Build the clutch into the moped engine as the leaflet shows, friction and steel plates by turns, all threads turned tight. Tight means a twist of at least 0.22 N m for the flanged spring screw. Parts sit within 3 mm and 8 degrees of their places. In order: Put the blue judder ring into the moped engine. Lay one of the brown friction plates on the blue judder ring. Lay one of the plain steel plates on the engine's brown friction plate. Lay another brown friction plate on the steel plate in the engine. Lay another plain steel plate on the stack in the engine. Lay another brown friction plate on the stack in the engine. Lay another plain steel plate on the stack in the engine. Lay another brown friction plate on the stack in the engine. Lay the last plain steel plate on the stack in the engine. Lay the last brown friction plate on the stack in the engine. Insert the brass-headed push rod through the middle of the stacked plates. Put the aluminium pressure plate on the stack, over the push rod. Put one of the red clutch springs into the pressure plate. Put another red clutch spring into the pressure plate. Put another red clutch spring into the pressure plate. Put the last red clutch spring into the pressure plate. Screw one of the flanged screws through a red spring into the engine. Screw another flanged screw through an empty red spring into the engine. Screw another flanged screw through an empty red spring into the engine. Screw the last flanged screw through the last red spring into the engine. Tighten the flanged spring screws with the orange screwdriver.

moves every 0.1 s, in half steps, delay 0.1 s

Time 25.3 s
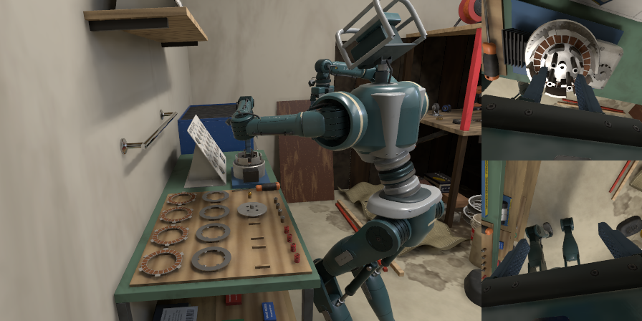C518 R596566614499600500579501561110e668524632 L508598598500600500495500600044e505557524

L447478418
L439496401
L436514396
L437526398499502498500
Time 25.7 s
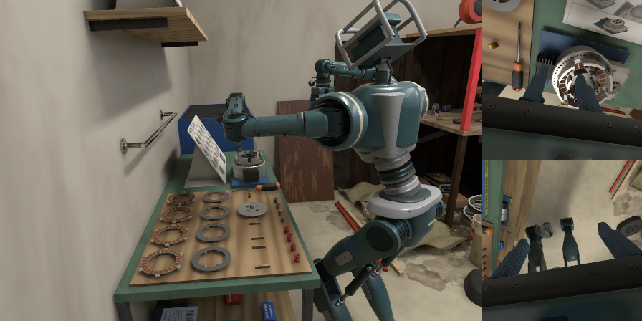C518 R596566614499600500579501561110e668524632 L495595577500600500495500600044e497555503

L439540401
L441550405
L443560408
L446564413e507506423
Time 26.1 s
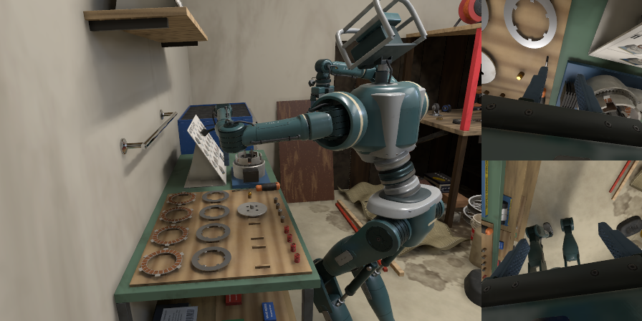C518 R596566614499600500579501561110e669524632 L483604559500600500496500600044e496557488

L453560423e508500436
L460552435
L471546452
L482538471
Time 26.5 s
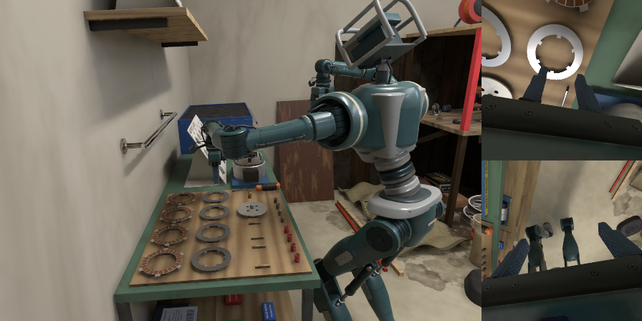C518 R596566614499600500579501561110e669524632 L474616544501600500496500600044e498559474

L493522488
hold
L499500498
hold
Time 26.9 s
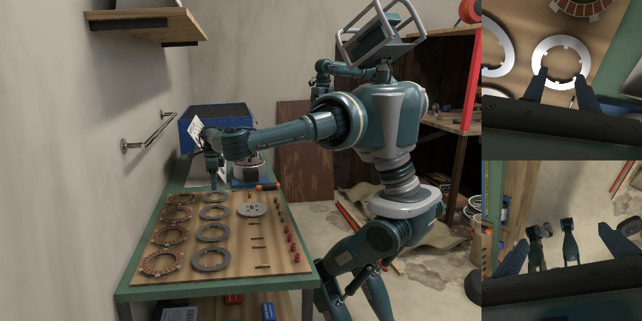C518 R596566614499600500579501561110e668524632 L472620541500600500496500600044e498560471

L500500500
hold
L501510502
L501528502
L502540499
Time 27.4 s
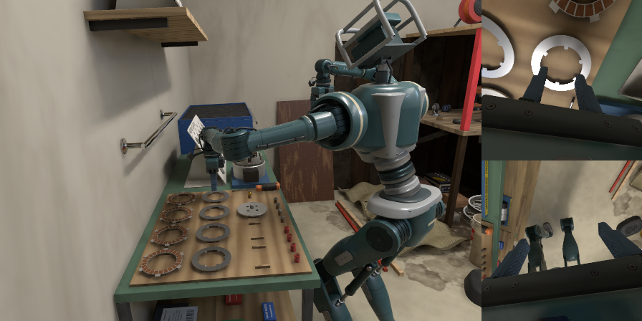C518 R596566614499600500579501561110e668524632 L472622541500600500495500600044e498560471

L500538500
L500530500
L500524500
L502516499
